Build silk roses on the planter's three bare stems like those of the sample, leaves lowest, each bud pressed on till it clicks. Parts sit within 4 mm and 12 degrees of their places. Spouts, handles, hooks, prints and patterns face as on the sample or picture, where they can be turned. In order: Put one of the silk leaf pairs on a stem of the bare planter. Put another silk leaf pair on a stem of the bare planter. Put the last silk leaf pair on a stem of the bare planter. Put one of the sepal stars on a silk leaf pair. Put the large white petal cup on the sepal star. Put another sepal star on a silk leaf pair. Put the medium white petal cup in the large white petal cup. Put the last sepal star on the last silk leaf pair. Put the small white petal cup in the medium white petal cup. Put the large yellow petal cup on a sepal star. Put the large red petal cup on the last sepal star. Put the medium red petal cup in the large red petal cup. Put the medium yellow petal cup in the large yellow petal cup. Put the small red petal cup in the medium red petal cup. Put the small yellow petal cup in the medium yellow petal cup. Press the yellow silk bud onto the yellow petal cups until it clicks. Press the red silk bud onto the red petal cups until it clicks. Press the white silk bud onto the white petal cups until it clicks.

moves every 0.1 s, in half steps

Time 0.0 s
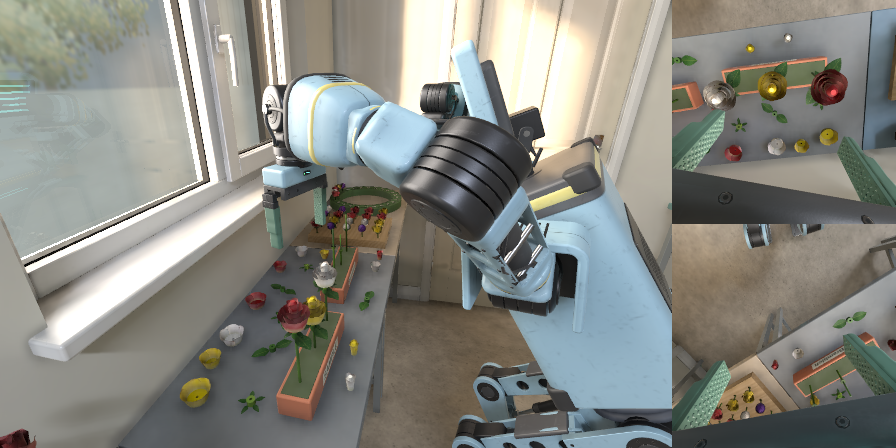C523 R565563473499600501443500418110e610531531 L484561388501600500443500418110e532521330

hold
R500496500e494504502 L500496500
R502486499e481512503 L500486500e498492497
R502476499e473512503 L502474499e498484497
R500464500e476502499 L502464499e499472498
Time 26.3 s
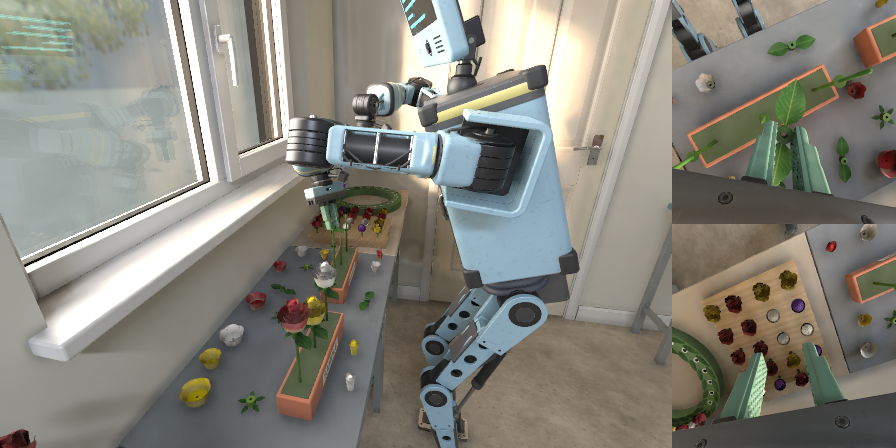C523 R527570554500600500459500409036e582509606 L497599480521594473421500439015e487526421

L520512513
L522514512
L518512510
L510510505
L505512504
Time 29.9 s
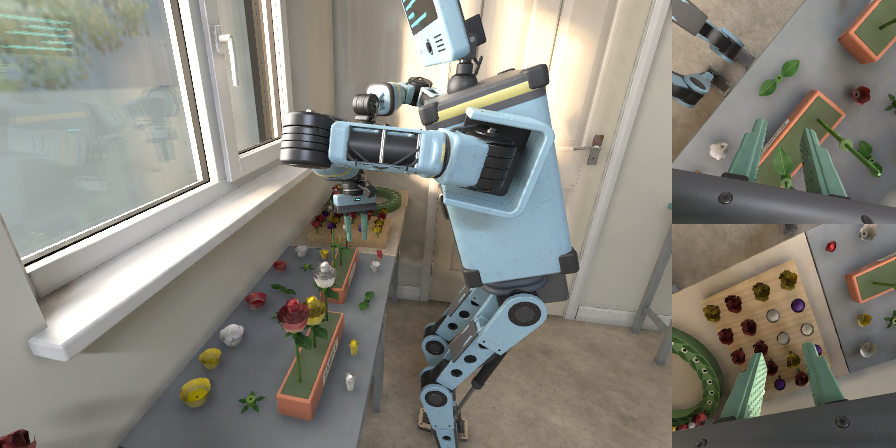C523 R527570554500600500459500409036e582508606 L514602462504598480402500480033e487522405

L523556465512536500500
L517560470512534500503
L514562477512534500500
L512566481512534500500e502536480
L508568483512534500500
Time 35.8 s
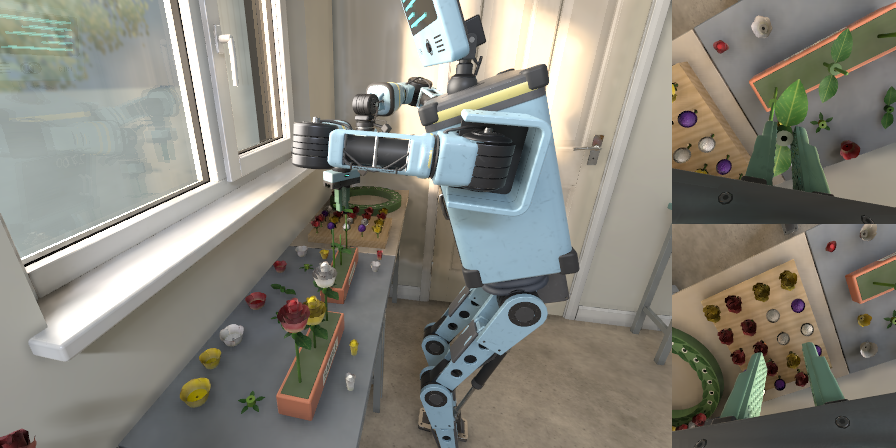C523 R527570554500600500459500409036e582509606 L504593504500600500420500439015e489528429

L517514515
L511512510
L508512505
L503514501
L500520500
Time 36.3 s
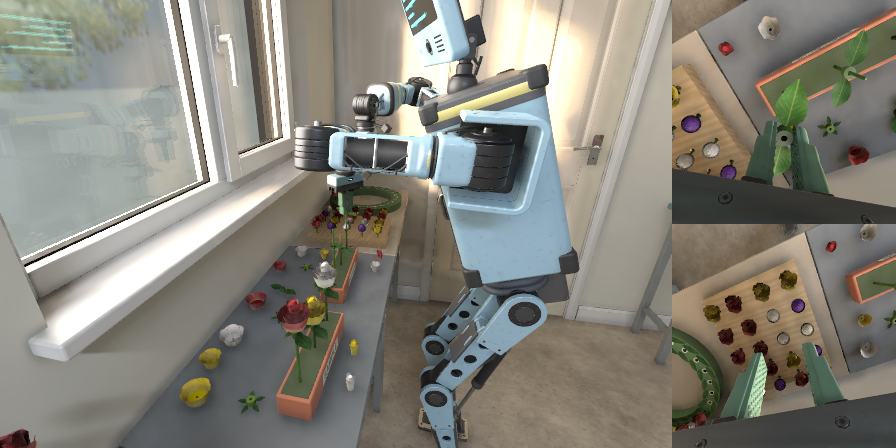C523 R527570554500600500459500409036e582509606 L506597506500600500420499439015e490530432

L500524500
L500528500
L500532500
L500534500
L500534500
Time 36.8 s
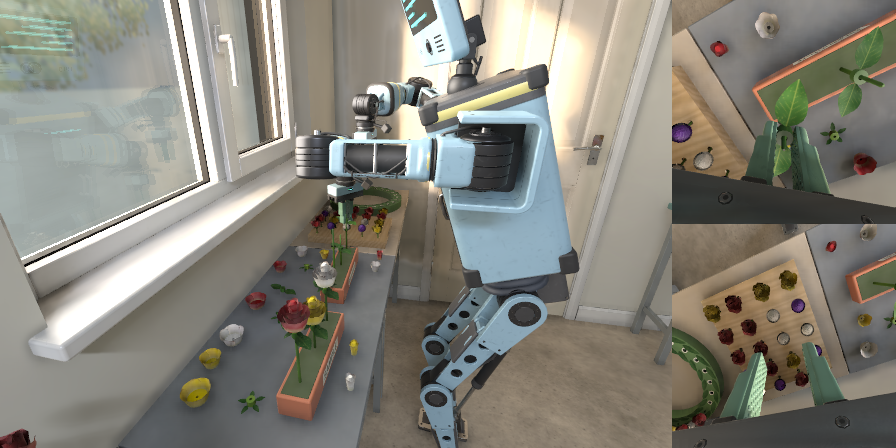C523 R527570554500600500459500409036e582509606 L506605506500600500420500439015e490535433

L500532500e501512502
L500526500e501508502
L500518500e501508502
L500510500e500506500
hold
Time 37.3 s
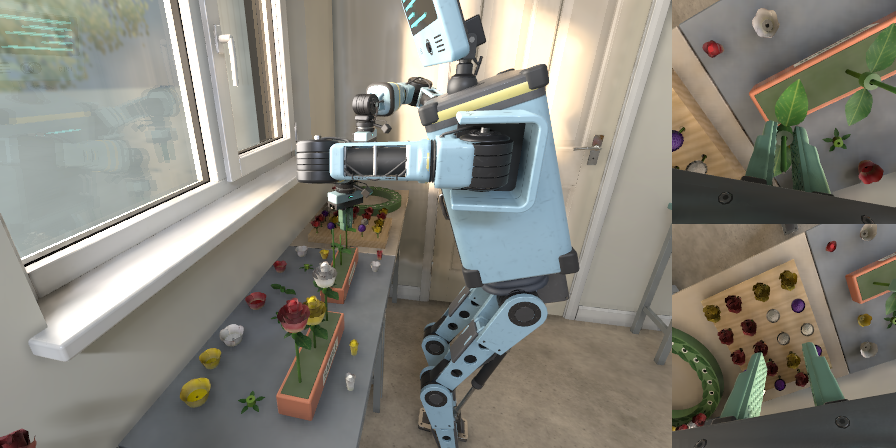C523 R527570554500600500459500409036e582509606 L506611506500600500420500439015e490538433

L500500500
hold
L500500500500500500515
hold
hold
hold
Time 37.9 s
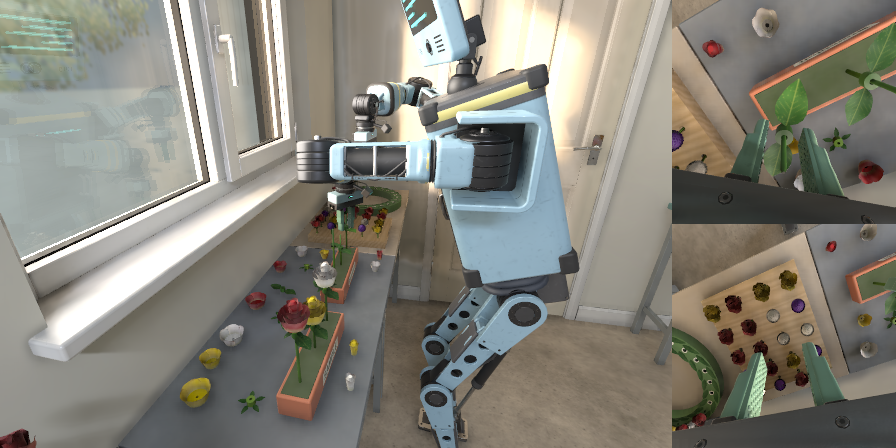C523 R527570554500600500459500409036e582509606 L506611506500600500420500439030e490538433

L500496500
L500478500
L500456500
L500442500
L499440498
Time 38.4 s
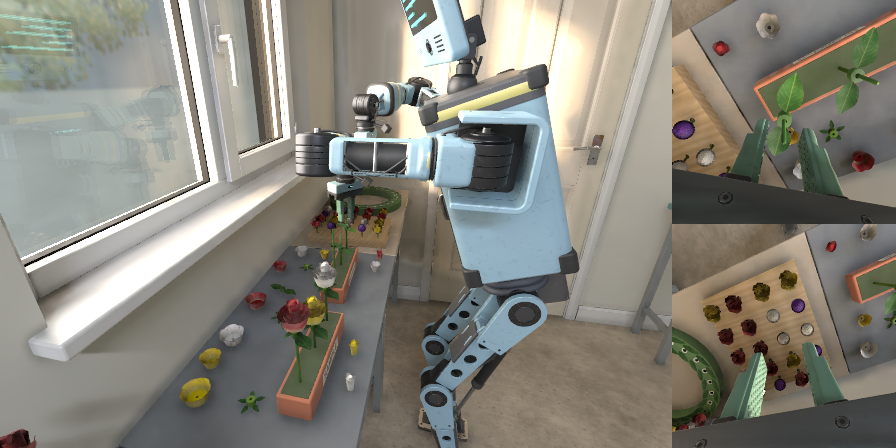C523 R527570554500600500459500409036e582509606 L506600506499600500420500439030e490534432

L491450494
L479464485e496474479
L453472470502498499500e492478460
L430478457503496501500
L418494448504492502500
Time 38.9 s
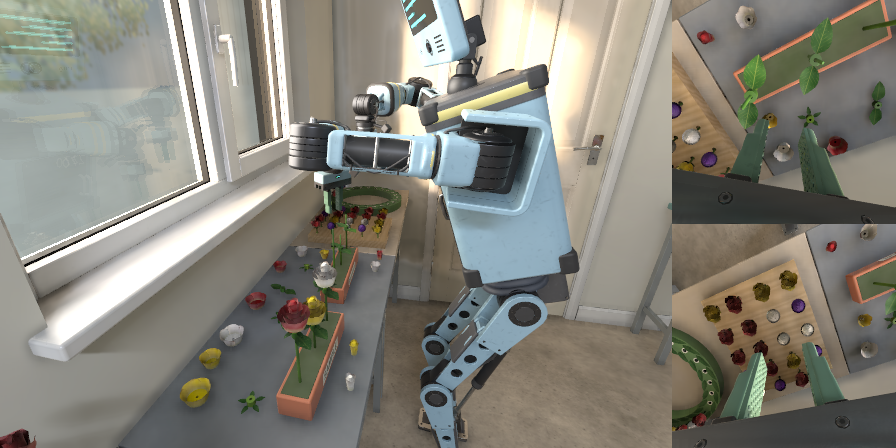C523 R527570554500600500459500409036e582509606 L494592498499600501422500438030e488528424

L417510446505490504503
L419532450504486507500
L422548452504484507500
L429560455505484504500
L436566458505484504503e501530464
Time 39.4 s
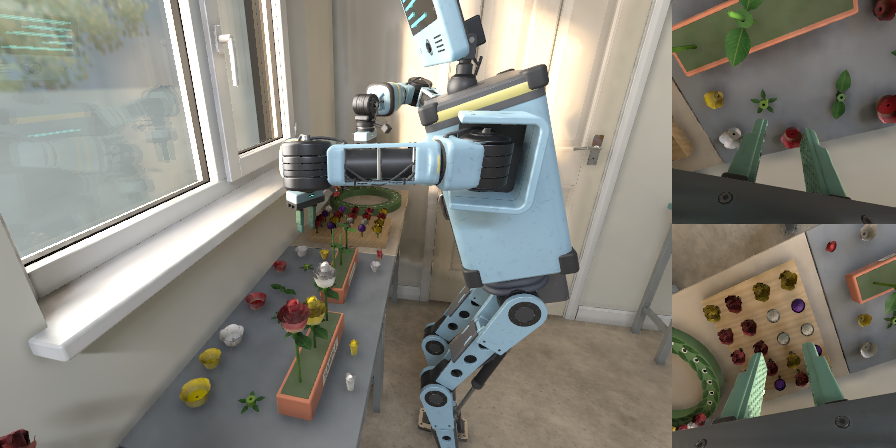C523 R527570554500600500459500409036e582509606 L473603485495600506431501428036e486534408

L441574459504484507500e501530468
L449578461504486507500e504536472
L456584457504486507500e505544471
L462580455504486507500e507540470
L468582454503486505500e508542471
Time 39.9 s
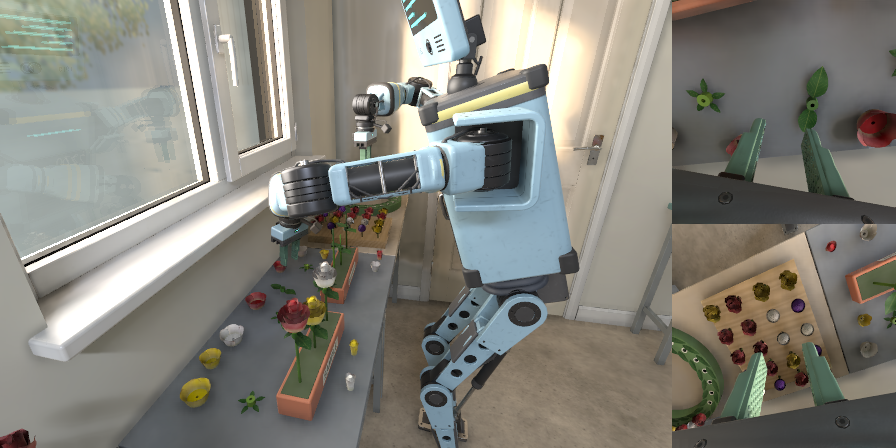C523 R527570554500600500459500409036e582509606 L461626474488599508442500419036e487544400

L471572457503490505500e508538476
L478554469502494503500e507526484
L484540482502498503500
L493520493
hold
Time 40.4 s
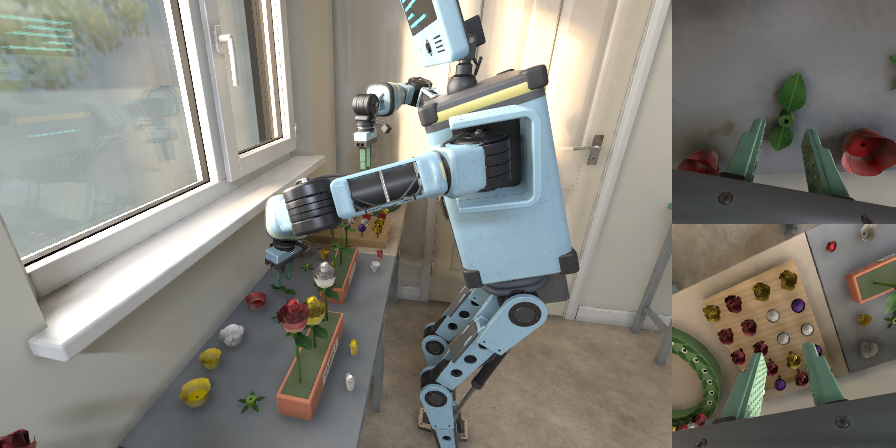C523 R527570554500600500459500409036e582509606 L456637468485598510445500417036e489551397

L500498500
hold
L498504501
L497520499
L499536498500498500500
L499534498
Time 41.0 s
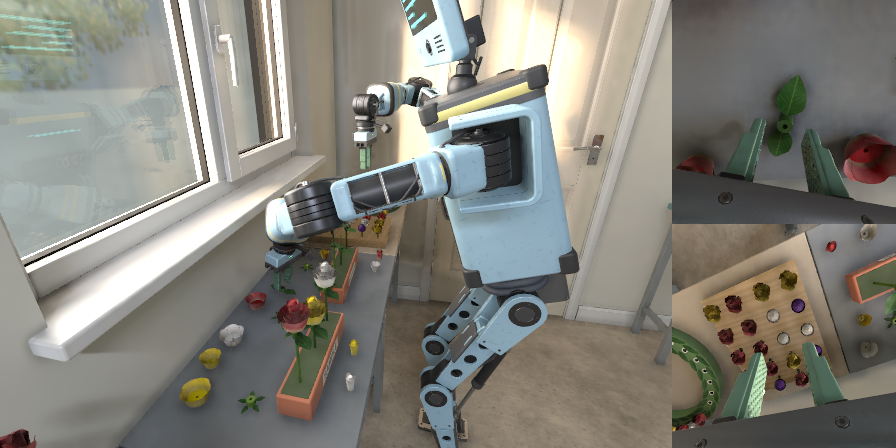C523 R527570554500600500459500409036e582509606 L456641467485598509445500416036e489554398

L500522500
L501512502
L500508500
hold
hold
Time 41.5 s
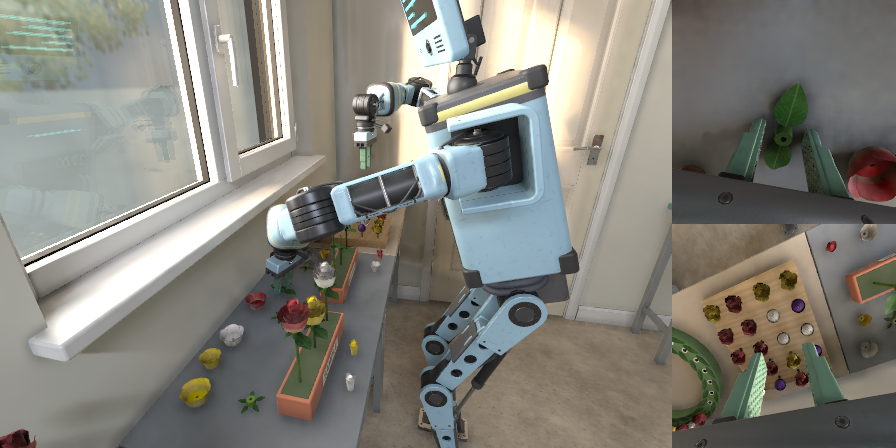C523 R527570554500600500459500409036e582509606 L456644467485598509446500416036e489556398

L501500502500500500477
hold
L500500500
hold
L500496500500500500496
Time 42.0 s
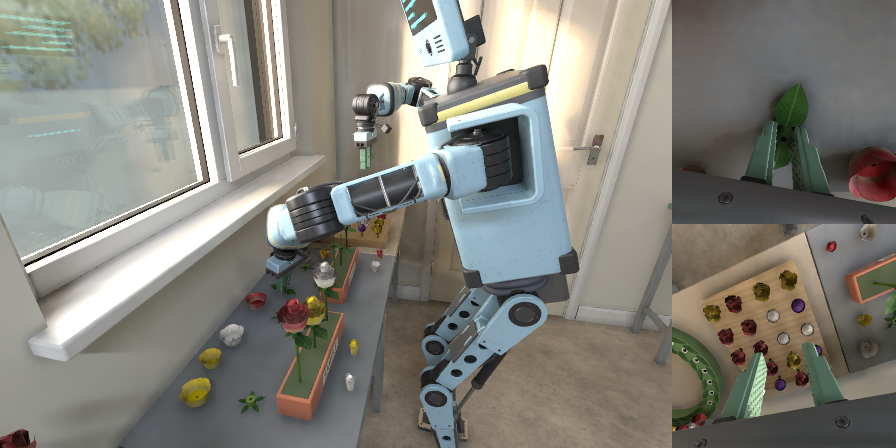C523 R527570554500600500459500409036e582509606 L456644468485598509446500416015e489556399

L503480498500502500500
L508460497500504500500
L519434493500508500500e495456473
L532416487499512498500e497444462
L543404485499516498500e500442455
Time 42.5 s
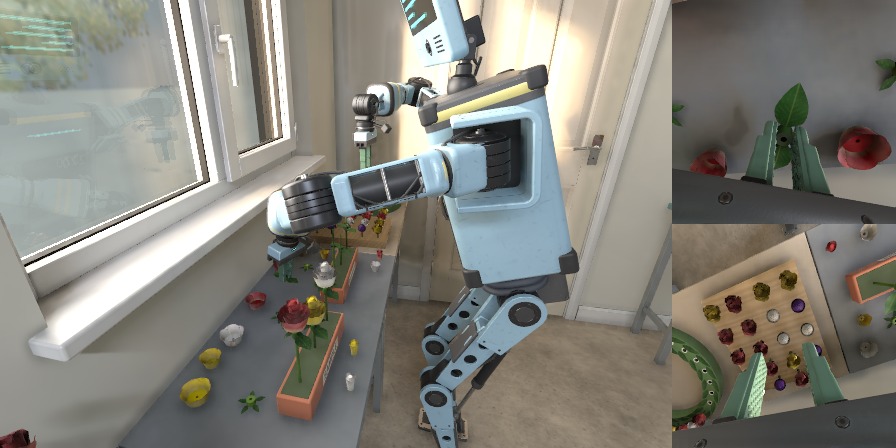C523 R527570554500600500459500409036e582509606 L460631466486598510441500419015e489547392

L548402486499518498500e505446455
L553402486499520498500e508446457
L555402489500520500500e510446463
L562408489500518500500e510452468
L564412493499518498500e509456473
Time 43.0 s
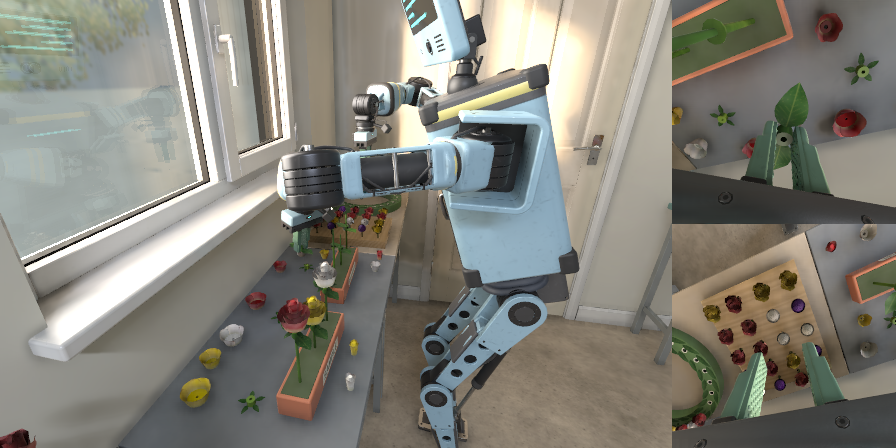C523 R527570554500600500459500409036e582509606 L475605462487598513428499431015e491533381

L562412494499518498500e511454479
L561414495499514498500
L549430495500508500500
L536452496
L516476499
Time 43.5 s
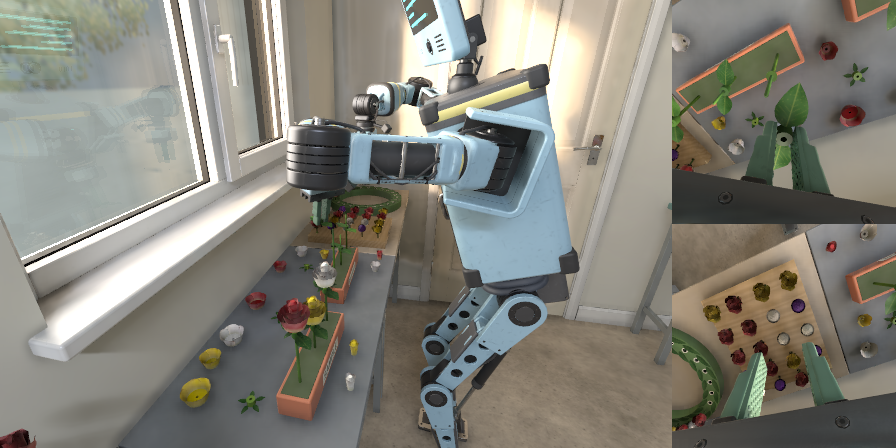C523 R527570554500600500459500409036e582508606 L489585461489598514421499439015e493523377

L504492500
hold
hold
L515506498
L528512496
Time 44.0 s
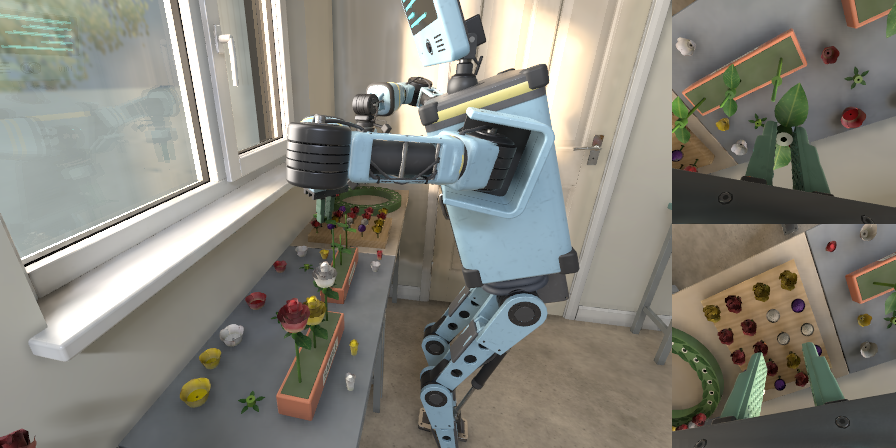C523 R527570554500600500459500409036e582508606 L491585460489598513421499439015e493523377

L530516495
L524514497501500497500
L516512499
L509512499
L504516500
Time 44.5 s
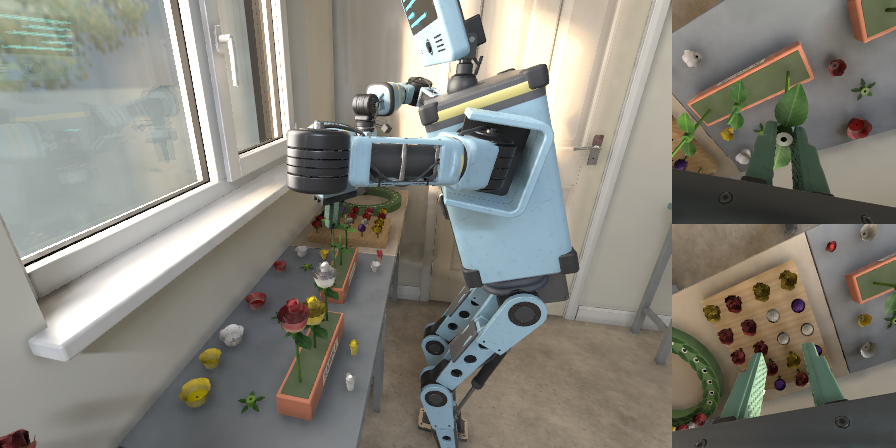C523 R527570554500600500459500409036e582508606 L496588460490599514421500439015e493525376

L500518500e498504501
L500524500e498504504
L500528500
L500532500
L500534500
